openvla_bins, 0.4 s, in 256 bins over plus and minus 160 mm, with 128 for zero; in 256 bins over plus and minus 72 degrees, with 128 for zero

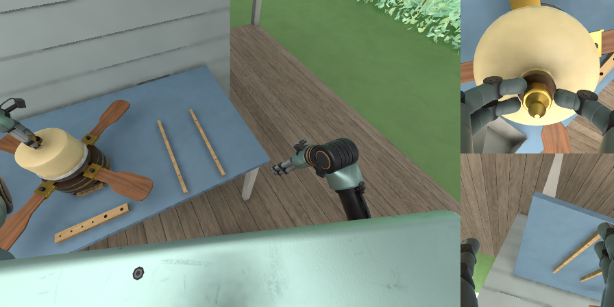R 215 12 662, -15 3 99, -71 69 -13, 126, tips 0 -75 146, 12 74 147, -12 74 147. L -668 -41 612, 0 50 87, 83 49 -28, 29, tips 0 25 130, 12 -18 131, -12 -24 131. Base. Camera 800, 0 -50 -87

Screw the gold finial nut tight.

128 128 128 128 128 128 255 128 128 128 128 128 128 128 128 128 128 128 128 128 132 136 10 128 116 122 128 136 123 128 137 124 128 128 128
